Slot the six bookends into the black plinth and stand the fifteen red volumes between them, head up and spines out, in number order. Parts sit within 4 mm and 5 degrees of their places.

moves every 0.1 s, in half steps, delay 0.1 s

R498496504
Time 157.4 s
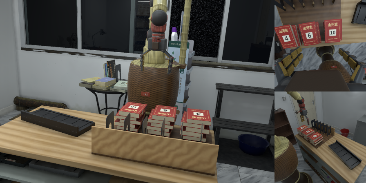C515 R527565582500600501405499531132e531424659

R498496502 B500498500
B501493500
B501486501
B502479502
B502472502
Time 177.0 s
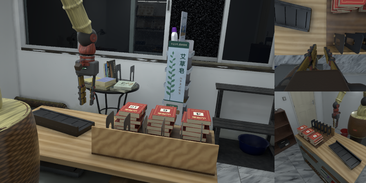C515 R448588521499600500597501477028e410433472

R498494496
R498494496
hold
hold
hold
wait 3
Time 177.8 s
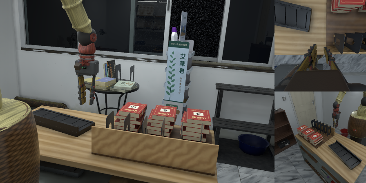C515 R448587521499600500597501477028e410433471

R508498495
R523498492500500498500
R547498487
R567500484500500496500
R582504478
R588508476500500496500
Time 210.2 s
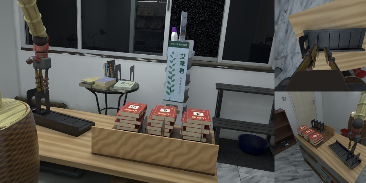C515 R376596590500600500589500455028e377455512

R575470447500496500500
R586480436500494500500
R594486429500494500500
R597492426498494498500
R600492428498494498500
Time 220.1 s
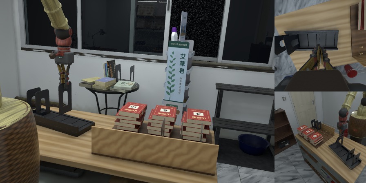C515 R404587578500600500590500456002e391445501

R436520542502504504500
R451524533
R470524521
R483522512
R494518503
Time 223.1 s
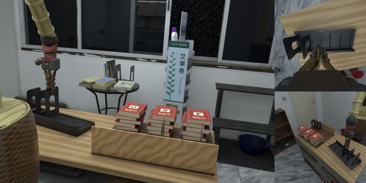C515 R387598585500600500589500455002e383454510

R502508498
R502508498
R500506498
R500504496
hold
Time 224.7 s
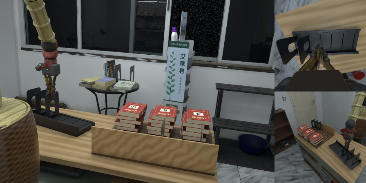C515 R387605586500600500589500455002e383457513

hold
R502498496500500500522
hold
hold
hold
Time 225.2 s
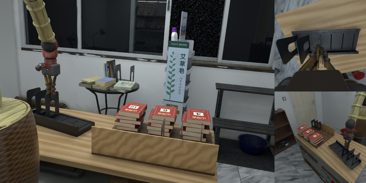C515 R387605585500600500589500455012e383458513

hold
hold
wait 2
R502494498
R502488498
R502478496
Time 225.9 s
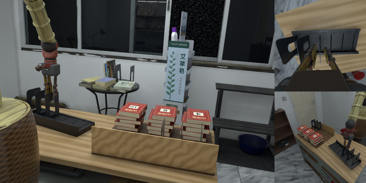C515 R387605585500600500589500455028e383457513

R505466493
R515458489
R526454481
R543458470500498500500
R558462458500496500500
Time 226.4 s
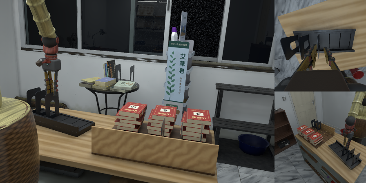C515 R391597583500600501589500455028e385451507

R575472449500494500500
R589482439
R598490432498494498500
R602492430498494498500
R602492430498494498500
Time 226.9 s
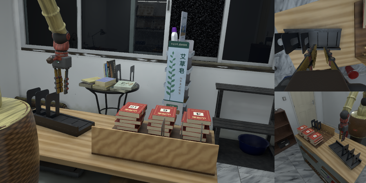C515 R411592570500600501591501459028e396444498

R604492430500494500500
R604494428500494498500
R604494430500494498500
R602494430498494498500
R602492432498494498500
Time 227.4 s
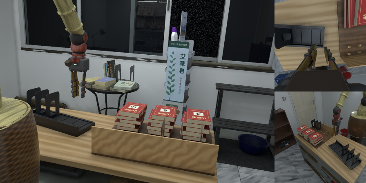C515 R434591554499600501593501464028e405441490

R602492430498494498500
R600494428500494498500
R600492428500494498500
R600492430
R602492432498494496500
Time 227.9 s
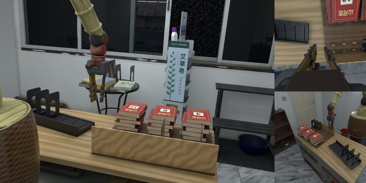C515 R462590535499600501595502469028e420441479

R602494432498494496500
R600494430498494498500
R600492430500494498500
R596492433500494498500
R588492437
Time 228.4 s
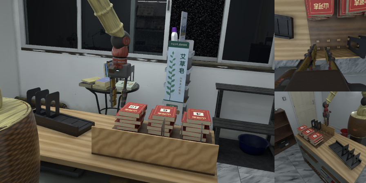C515 R485589520499600501596502473028e430442473

R577492446498496498500
R562494456498496496500
R545494468
R528496479500498498500
R515496487
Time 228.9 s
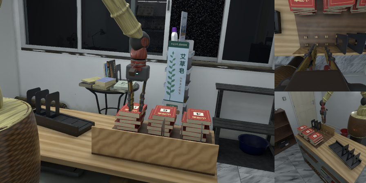C515 R503588507499600500597501477028e439445467

hold
hold
hold
hold
hold
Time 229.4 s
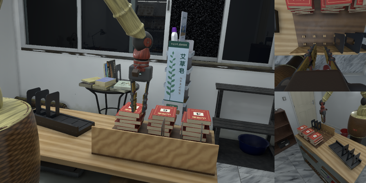C515 R505588506499600500597501477028e440445467

hold
R496496500
R494496501
hold
hold
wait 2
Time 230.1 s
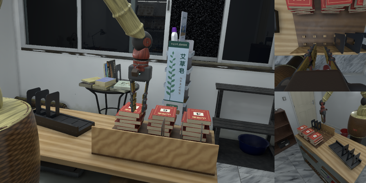C515 R505588506500600500597501477028e439445467

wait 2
R508496495
R521496492
R547498487500500498500
R567500482
R582502478498500496500
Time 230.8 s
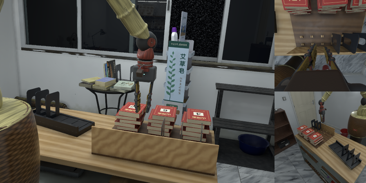C515 R514588504500600500597500477028e444448466

R588506478
R579514480
R561526484500500496500
R535540489
R516548495
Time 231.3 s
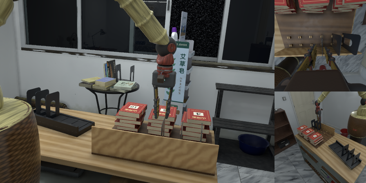C515 R532594500501600499597498477028e455458466

R504548496
R500542498
R498530498
R498518498
R498506498
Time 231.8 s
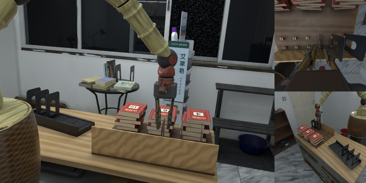C515 R533605500502600499597498477028e459464467

hold
hold
hold
R498496498500500500472
hold
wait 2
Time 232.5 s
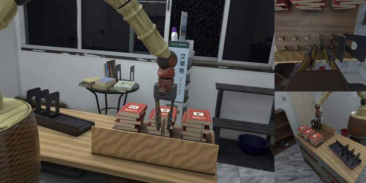C515 R533605500502600499597498477023e459464468

hold
hold
hold
hold
hold
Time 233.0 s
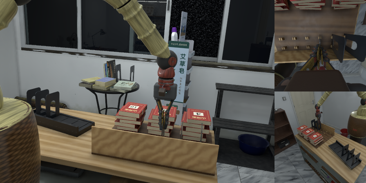C515 R533605500502600499597498477002e459464467

hold
R496494498
R496490498
R496482498
R494474501500500500500
R484468505
R469466515
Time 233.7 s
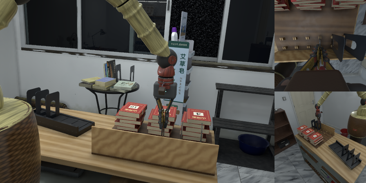C515 R532603500502600499597498477002e457462467

R452466527500502502500
R433470536
R424474545502504504500
R411480555502506502500
R401486560500506502500
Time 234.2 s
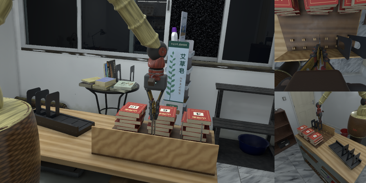C515 R518596509502600499597498474002e447454471

R397486562500506502500
R395484562500506502500
R395482562502506502500
R397482560502506502500
R397482560500506504500
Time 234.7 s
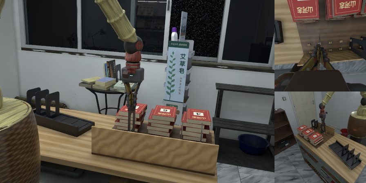C515 R493593525502600499595498469002e433447478

R397482562500504504500
R398480564500504504500
R395480562502506502500
R395478562502506502500
R395480560502506502500
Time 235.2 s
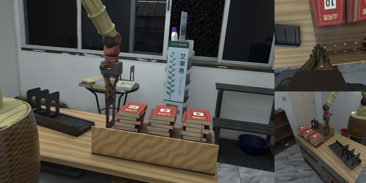C515 R468590541501600499594499465002e420443484

R397480562500506504500
R397482562500506504500
R398486564502506502500
R398490564502506502500
R395492562502506502500
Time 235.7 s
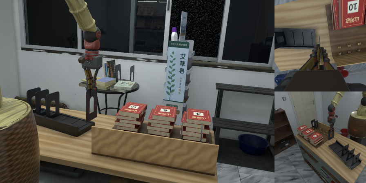C515 R443587556500600499592499460002e407442491

R397496562
R399500562502504504500
R407506557502506504500
R416514550
R432520541502504502500
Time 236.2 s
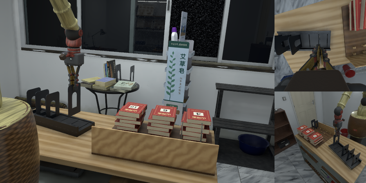C515 R418588572499600500590500456002e397445499

R447524531
R466524521
R481524510
R492518503
R498512500
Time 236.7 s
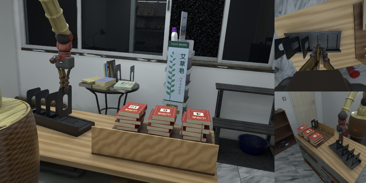C515 R408595578499600500589501455002e393450504

R502504500
R502500498
R502496498500502500500
hold
hold
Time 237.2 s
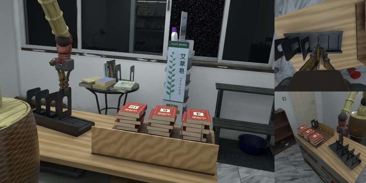C515 R407596578499600500589501454002e393450505

hold
hold
R504496496
hold
R504496496
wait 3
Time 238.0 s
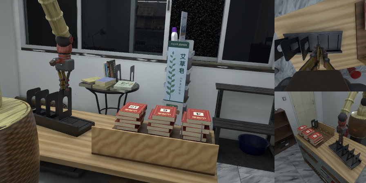C515 R408596578499600500589501454002e394450505

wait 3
R496496498
R488498497
R480502496
R475504494500498498500
R482504496
R490502497
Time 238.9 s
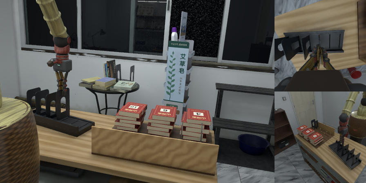C515 R404598578500600500589500455002e391451506

R498504498
R500508498
R502510498
R502508498
R502506498
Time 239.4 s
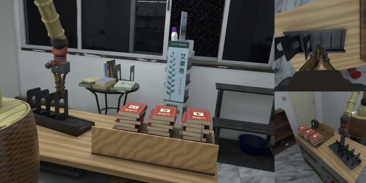C515 R403600578500600500589500455002e391452507

R502504496
hold
hold
hold
R502500498
R502504498
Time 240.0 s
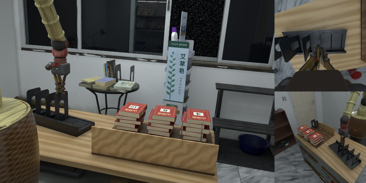C515 R403602578500600500589500455002e391453508

R502508498
R502510498
R502510496
R502506496
hold
